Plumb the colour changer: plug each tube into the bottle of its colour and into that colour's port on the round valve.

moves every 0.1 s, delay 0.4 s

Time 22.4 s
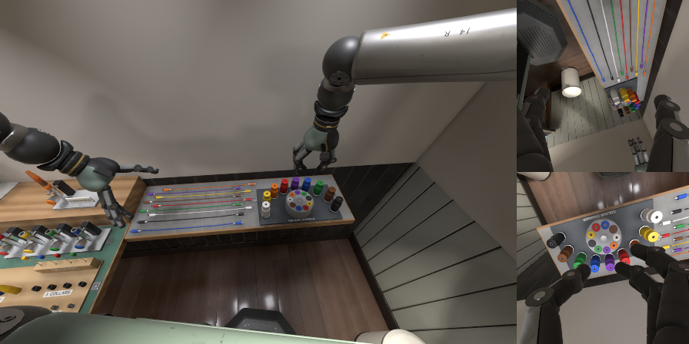C546 R541596350500600500400500509029t500476645i523541647m500523647r477541647e590505295 L412608332554583512521473594126t500576645i523398629m500426647r477398629e354545249

L546497499493501496500e510512531
L545495498493502498500e512506534
L543495496493503500500e514502536
L540494495493503501500e515498535
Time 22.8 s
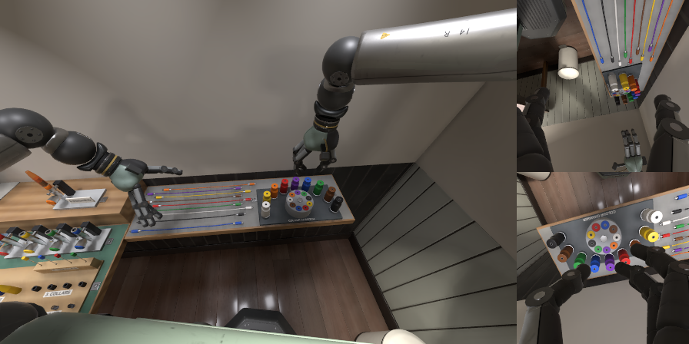C546 R541596350500600500400500509029t500476645i523541647m500523647r477541647e590505295 L429609333562578506516480597126t500576645i523398629m500426647r477398629e356556259

L537494494494502503500e516495532
L534493493495503505500e518489532
L530493492496503506500e518485530
L526494491496502507500e517483528
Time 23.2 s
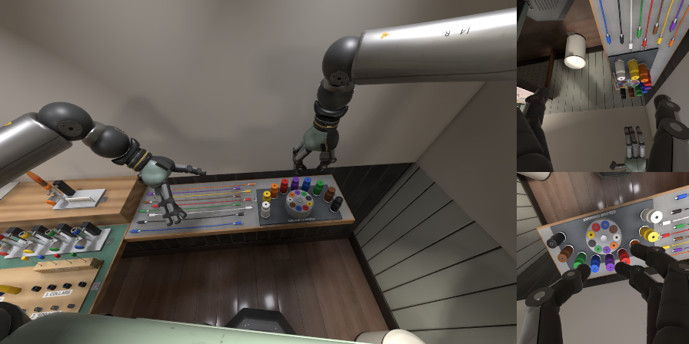C546 R541596350500600500400500509029t500476645i523541647m500523647r477541647e590505295 L450608332564576494519492598126t500576645i523398629m500426647r477398629e361559273

L522495492497501508500e517481525
L518495493498500510500e519478524
L513496493499500511500e518474520
L510497494499499511500e518472517
